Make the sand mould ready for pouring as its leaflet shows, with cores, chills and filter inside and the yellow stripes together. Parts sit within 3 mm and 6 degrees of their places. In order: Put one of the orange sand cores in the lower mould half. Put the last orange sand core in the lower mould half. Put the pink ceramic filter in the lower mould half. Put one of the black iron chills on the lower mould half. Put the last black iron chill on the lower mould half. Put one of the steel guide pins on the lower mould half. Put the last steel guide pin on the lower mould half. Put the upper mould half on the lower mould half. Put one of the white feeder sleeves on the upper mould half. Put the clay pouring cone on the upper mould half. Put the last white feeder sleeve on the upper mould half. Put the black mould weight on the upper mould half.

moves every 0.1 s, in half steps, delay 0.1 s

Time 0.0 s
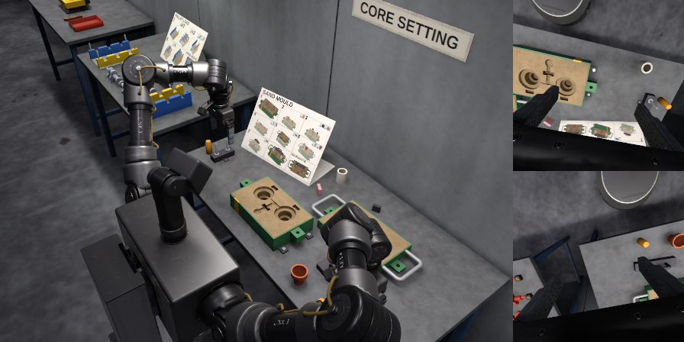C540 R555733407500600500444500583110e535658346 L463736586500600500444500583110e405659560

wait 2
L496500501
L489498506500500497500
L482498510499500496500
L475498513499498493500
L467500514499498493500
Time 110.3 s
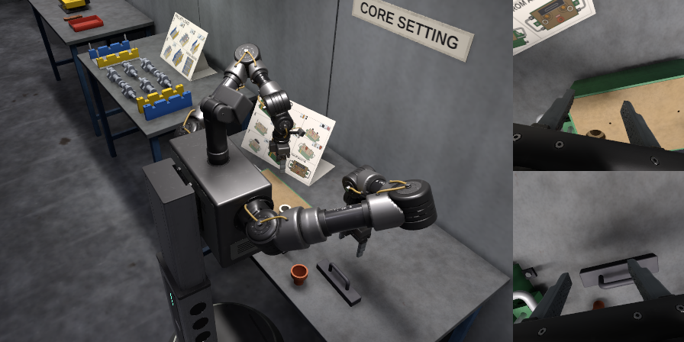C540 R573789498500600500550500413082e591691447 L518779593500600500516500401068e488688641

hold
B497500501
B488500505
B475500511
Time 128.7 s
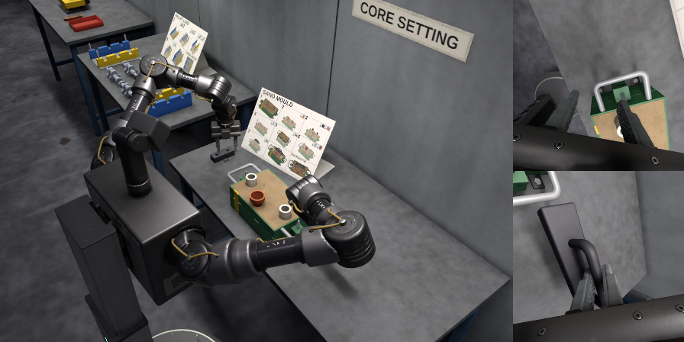C540 R561765496554577534565436541013e547688422 L465767604500600500600500508056e405682610

R455490580499498498500e481470606
R456490579501496497500e478478601
R455492580e474484601
R454494579e472486595
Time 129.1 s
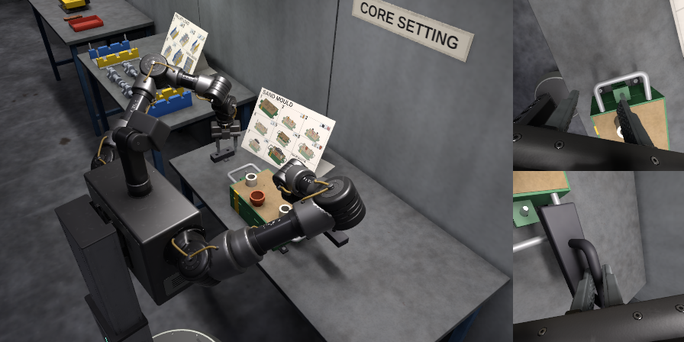C540 R554764512554577534565436542013e543682443 L465768604500600500600500508056e405682610

R454492579e469488590
R455490577e465490585
R454492579500498500500e457486584
R454492579e448476580
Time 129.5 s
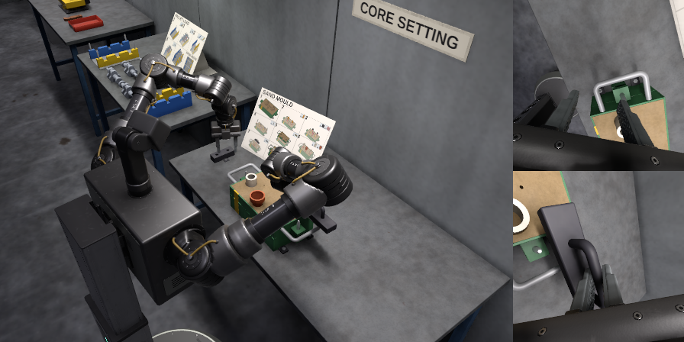C540 R546765527554577535565436542013e538681461 L465768604500600500600500508056e405682610

R455492580e444478578
R456490579502498499500e447492576
R455492577e453502570
R455492577e455506566
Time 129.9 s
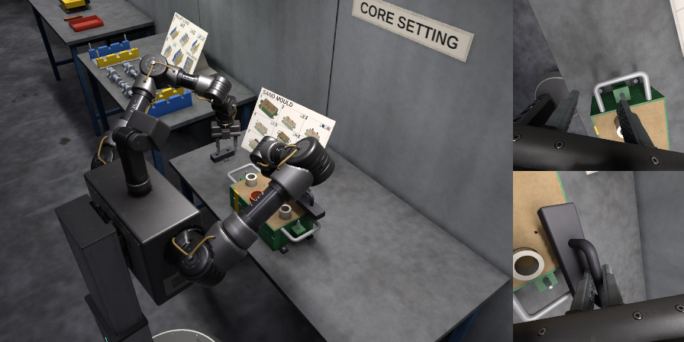C540 R538766543553577535564437543013e529679477 L465768604500600500600500508056e405682610

R455492577502498499500e452510565
R455492577e451512564
R454498576502498499500e450516562
R456502575e450520559
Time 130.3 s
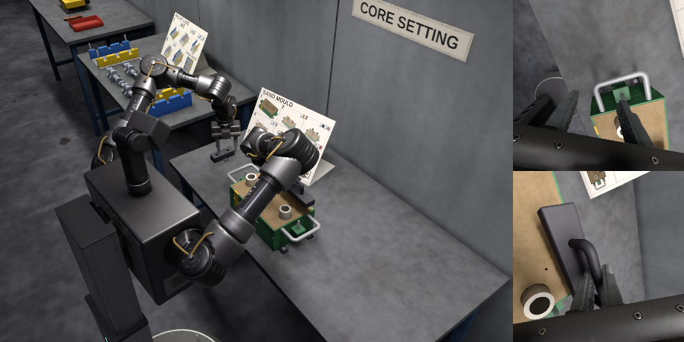C540 R531767559553577535564436543013e520681490 L465768604500600500600500508056e405682610

R463512563e458524552
R472520548e468528543
R482522524502498499500e486528526
R493518507
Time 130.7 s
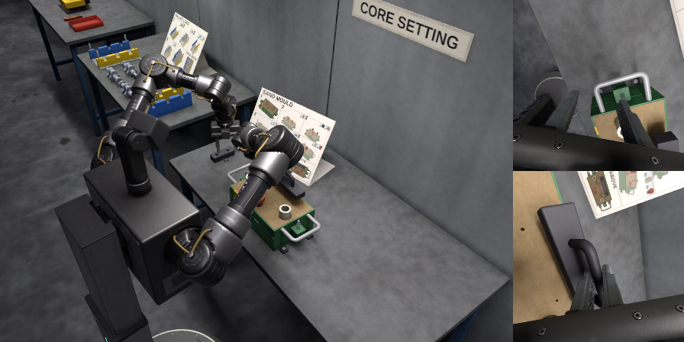C540 R524771572553577536564436543013e512687500 L464768605500600500600500508056e405682610

R497508495
R498496494500500500500
hold
R495488496
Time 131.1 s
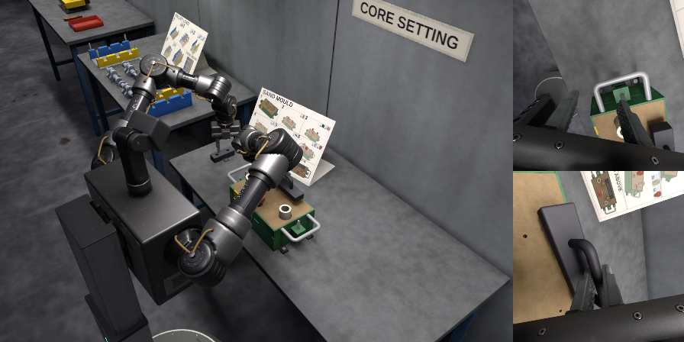C540 R524775573552577536563436544013e512690502 L465768604500600500600500508056e405682610

hold
hold
hold
R496488493502500499500 L497496495
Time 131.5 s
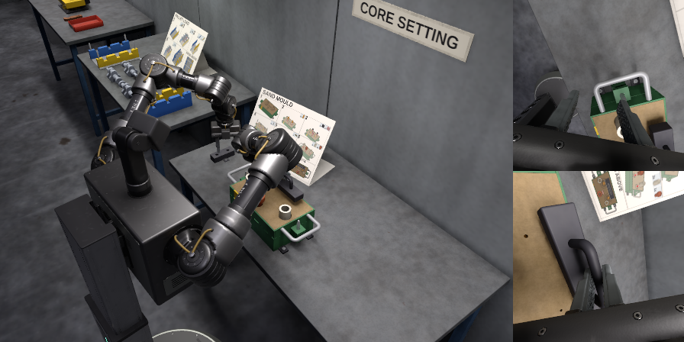C540 R523775573552577536563436544013e512690502 L465768605500600500600500508056e405682610

R494486494
hold
hold
hold
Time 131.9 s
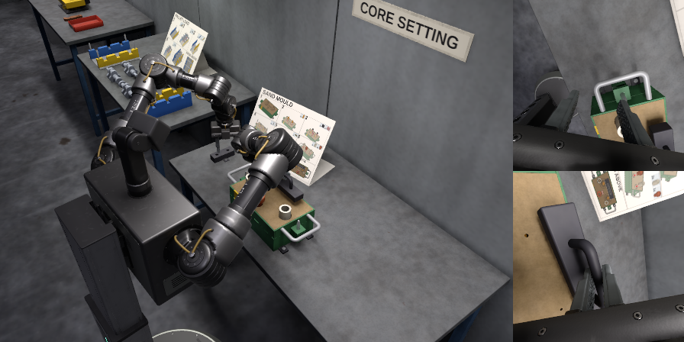C540 R523774573552577536563436544013e512690502 L464767604500600500600500508056e404682609

hold
R495494496
R494498494502502499500
R493502493
R493500493
R494502494500502500500
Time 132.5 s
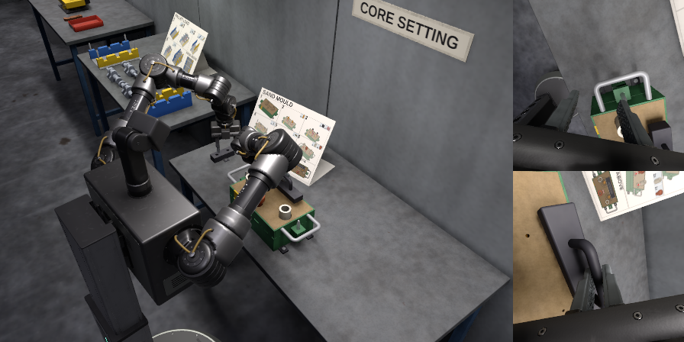C540 R523776573553577536564436543013e512691502 L464767604500600500600500508056e404682609

R495502496
R496502498
R496502498
R495502496
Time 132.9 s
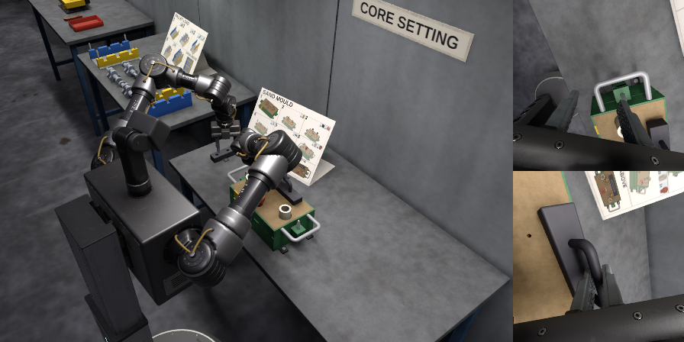C540 R523778573553577536564436543013e512693503 L464767604500600500600500508056e404682609

R497500495
R497498495
L498498497
hold
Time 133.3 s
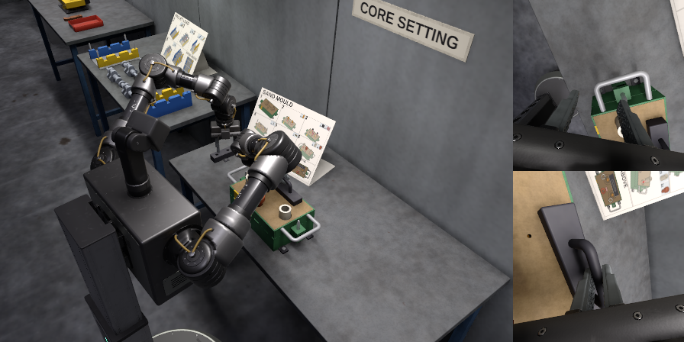C540 R523779573553577536564436543013e512693504 L464767604500600500600500508056e405682609

R498490497
L499498498
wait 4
R495492496502500499516
R498502497500500500500
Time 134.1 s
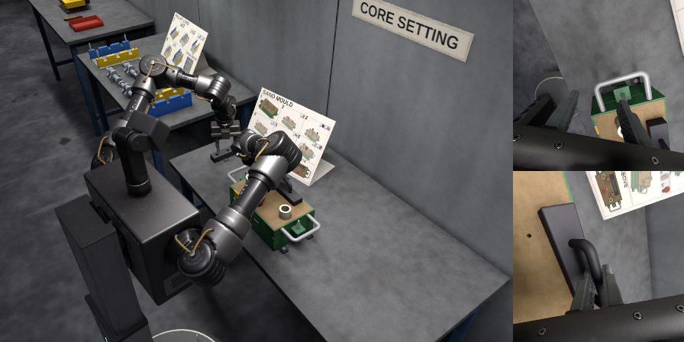C540 R523779573553577536564436543013e512693503 L464767604500600500600500508056e404682609

hold
hold
hold
R496500498
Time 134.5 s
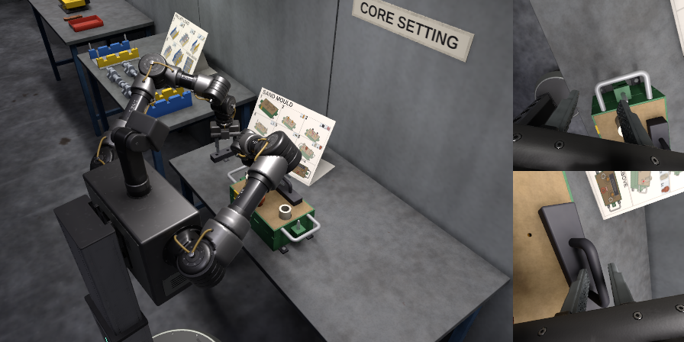C540 R523779572553577536564436543029e512693504 L464767604500600500600500508056e405682610

R483480489
R471454478
R474432464494500506500
R487426451490500514500e505422449
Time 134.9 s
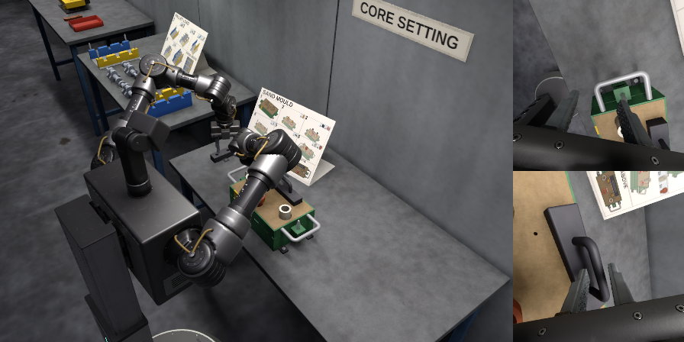C540 R520776571553577536564436543029e511690503 L464767604500600500600500508056e404682610

R516442427484500523500e534426425
R541468403481500529500e562448406
R558490388479500530500
R561502385479500530500
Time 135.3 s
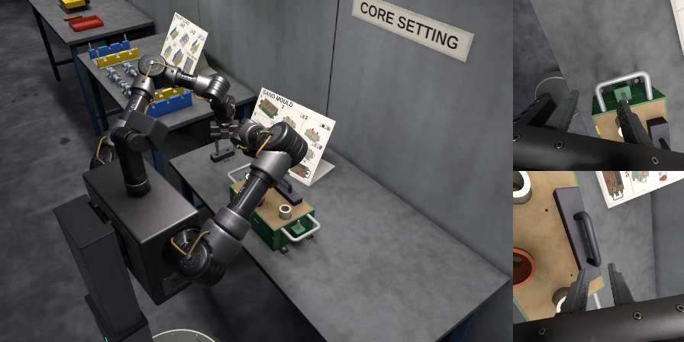C540 R521764558543585529571448548029e517678490 L464767604500600500600500508056e404682610

R558506385481500529500
R558506385481500529500
R557506383480500528500
R558506385480500528500
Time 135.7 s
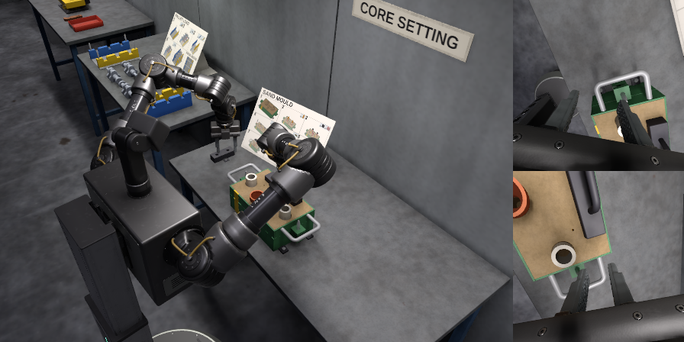C540 R532765537526595518579468553029e532678470 L464767604500600500600500508056e404682610

R556506386480502528500
R556504389482502527500e530508415
R548502406484500523500e520504432
R537502425488500518500
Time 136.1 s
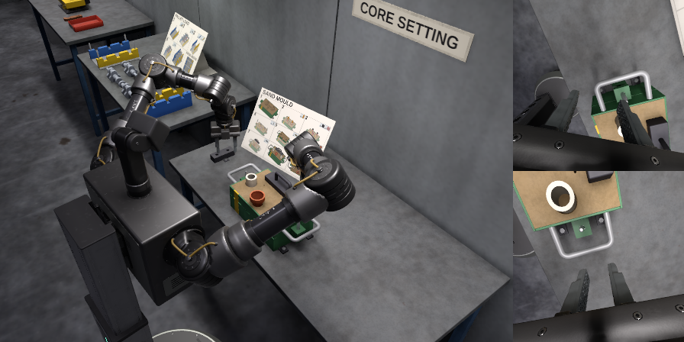C540 R543766515509599506583489555029e541680452 L464767604500600500600500508056e404682610

R520502458492500510500
R508500483
hold
hold
